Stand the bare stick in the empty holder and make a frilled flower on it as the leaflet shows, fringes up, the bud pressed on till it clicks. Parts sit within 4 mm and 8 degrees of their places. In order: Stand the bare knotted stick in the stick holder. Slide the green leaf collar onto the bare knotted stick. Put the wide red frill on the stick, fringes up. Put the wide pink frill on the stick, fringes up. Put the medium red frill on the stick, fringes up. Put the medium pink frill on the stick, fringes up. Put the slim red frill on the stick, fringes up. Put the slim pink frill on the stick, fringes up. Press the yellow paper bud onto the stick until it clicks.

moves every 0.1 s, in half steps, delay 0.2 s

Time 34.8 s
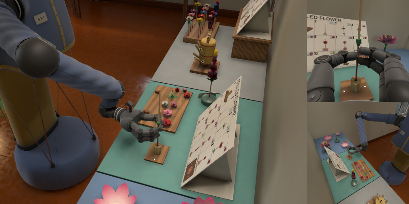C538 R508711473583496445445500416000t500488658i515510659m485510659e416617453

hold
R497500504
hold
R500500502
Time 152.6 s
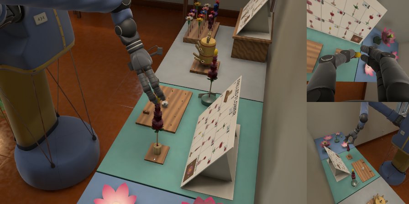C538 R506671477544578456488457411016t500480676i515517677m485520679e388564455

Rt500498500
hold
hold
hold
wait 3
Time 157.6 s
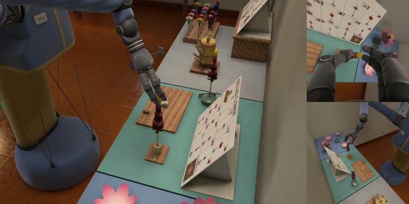C538 R507671477544578456488457411025t500475677i515522678m485524679e389564455

Ri500501500
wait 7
R506500501
R512506500
R516508503
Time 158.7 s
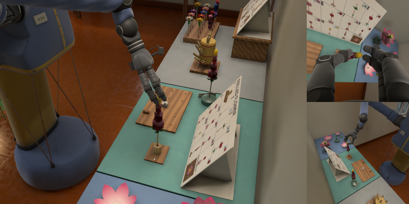C538 R507671477544578456488457411028t500474677i515524678m485525679e389564455

R515504505
R507500507
R499496508
R497496508
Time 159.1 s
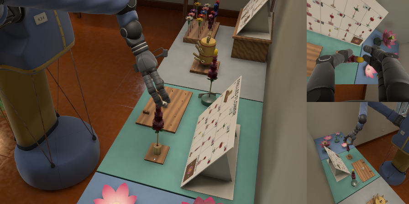C538 R511672476544579456488457411028t500474677i515524678m485525679e392566456

R499496508
R499498508
R499496508
R497496508
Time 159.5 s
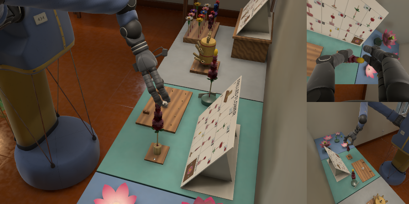C538 R510672478544578456488457411028t500474677i515524678m485525679e392565456

hold
R497498506
R499498506
hold
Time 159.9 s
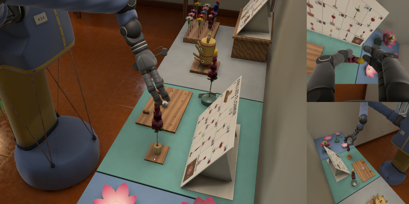C538 R510672478544578456488457411028t500474677i515524678m485525679e392565457

hold
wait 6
R498486498502502498500t500501500i500499500m500499500
R497476495505502497500t500505500i500495500m500495500
R487466494507504493500t500504499i500496499m500496499
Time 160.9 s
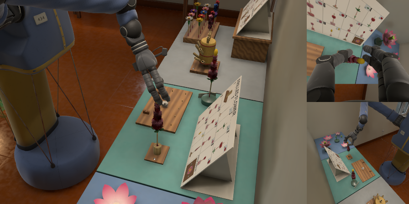C538 R510672479544578456488457411028t500474677i515524678m485525679e393565457

R477462494512506490500t500511496i500491497m500490497e444502470
R469468501514506488500t500505500i500495500m500494500e440506468
R470482507512504488500
R480500509507502493500t500500502i500498501m500497501
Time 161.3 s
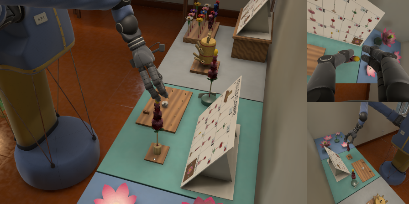C538 R508667477546579459483463409018t500479676i515520677m485520678e385565453

R491512507503502496500i500499500m500499500
R497514506t500507497i500494498m500493497
R499512504t500503500i500497500m500498500
R500506502t500506498i500496499m500495499
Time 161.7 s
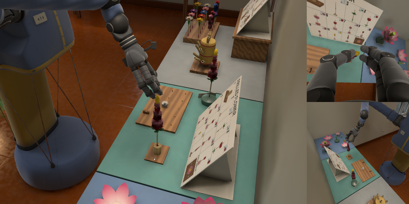C538 R503666478550578463479470407010t500483677i515516678m485515678e378567449

R500500500t500511496i500491497m500491497
R502498500t500501500i500499500m500499500
Rt500495502i500503501m500503501
R502498502t500493503i500505502
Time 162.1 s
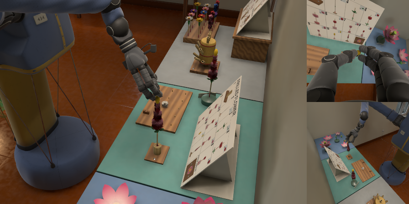C538 R503668478550578463478470407000t500490674i515510677m485510677e379568449

R502496500t500496502i500504502
Ri500503502m500502501
hold
hold
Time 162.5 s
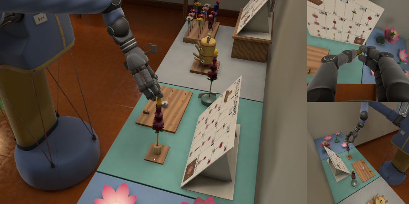C538 R504668478550578463478470407004t500486676i515513678m485512677e379568449

hold
R499498504
Ri500499500
hold
Ri500499499
hold
R500494502
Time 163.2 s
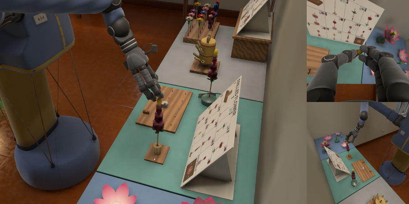C538 R504668478550578463478470407006t500485677i515514679m485513678e379568449

R500488502
R499482504502506500500
R499476504502518500500
R504476501502528502500
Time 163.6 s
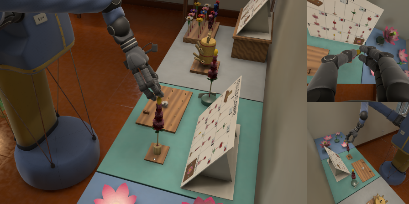C538 R504667477550578463478470407005t500485677i515513678m485513678e379568449

R509482495502534502500e552472541
R512488490502538502500e558476544
R512492486500538502500e558466554
R513498484500538502500e559462562
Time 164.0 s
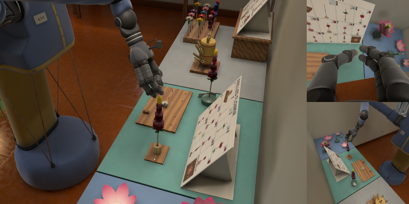C538 R505663476541579455459472413005t500486677i515513678m485513678e386562455

R513502484502538502500e560460569
R512508486502536502500e558470564
R510512489500534502500e559492548
R505516495500528502500e551508533
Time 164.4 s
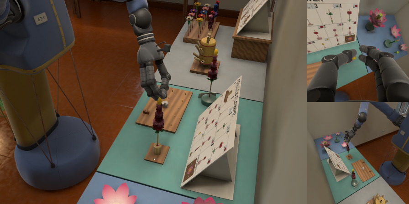C538 R508664472525581447437472428005t500486677i515513678m485513678e398554468

R502518500500520502500e540506527
R498516502500512500500e526500525
R497510504500506500500e515494519
R497506504e510496512
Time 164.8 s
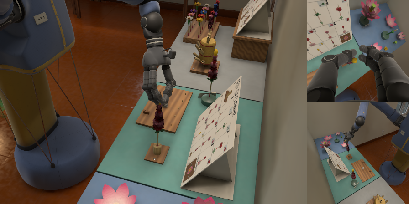C538 R509668470514581443425472441005t500486677i515513678m485513678e409552477

hold
R500500502
hold
hold
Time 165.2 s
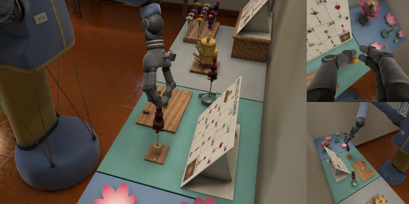C538 R509670470513581443424472442005t500486677i515513678m485513678e410550480

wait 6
R497498506
R497498508
R497496508
hold
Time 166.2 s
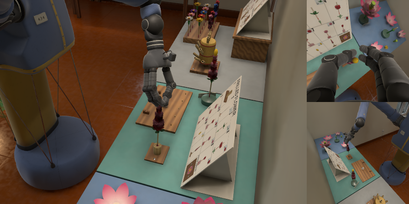C538 R509670470513581443424472442005t500486677i515513678m485513678e411551480

R497496506
R497498508
hold
R497496506
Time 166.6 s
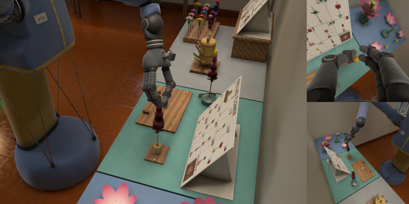C538 R508670471513581443424472442005t500486677i515513678m485513678e411550480

R495496505
R495496505
hold
R497498506
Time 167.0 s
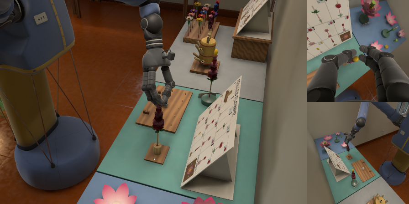C538 R508670472513581443424472442005t500486677i515513678m485513678e410550481

hold
hold
hold
hold
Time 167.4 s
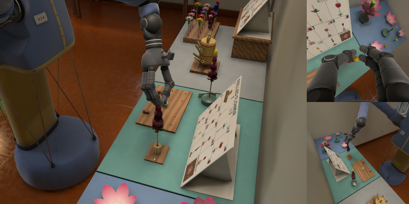C538 R508670472513581443424472442005t500486677i515513678m485513678e410550481

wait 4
R497496504
R497496506
hold
hold
R497496504
Rt500496500i500504500m500504500
Rt500488500i500511500m500512500
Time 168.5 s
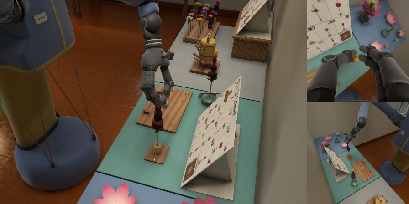C538 R507670473513581443424472442005t500486677i515513678m485513678e410550481

Rt500489500m500511500
hold
hold
hold
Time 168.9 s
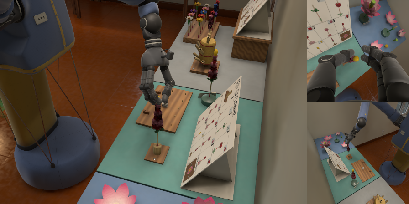C538 R507670473513581443424472442022t500476677i515521678m485521678e410550481

hold
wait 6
R499484508t500493500i500507500m500507500
R495470515
R489456533e492470523
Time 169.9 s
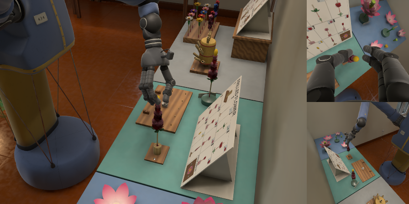C538 R507670473513581443424472442028t500474677i515524678m485525678e410550481

R484450550i500503500e492446551
R478446571e493444558
R472450583e494454550
R473458579e492450560
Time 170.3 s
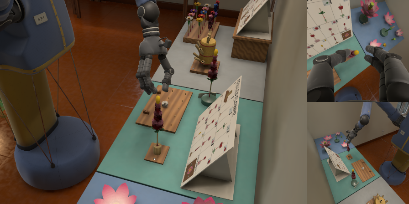C538 R505661481513581443424472442042t500467677i515531678m485531678e408542487

R475468567e492454560
R481474552e495472540
R489480533e497488516
R493490515
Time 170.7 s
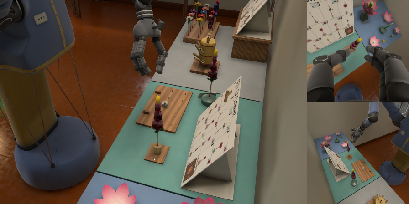C538 R499653496514581443424472442042t500467677i515532678m485531678e406530500

hold
hold
hold
R499496504
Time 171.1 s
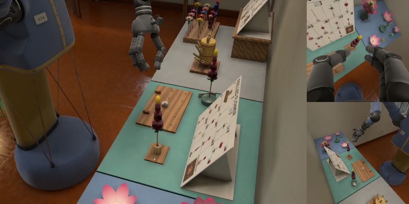C538 R498652499513581443424472442042t500467677i515532678m485531678e405528503

hold
hold
hold
hold
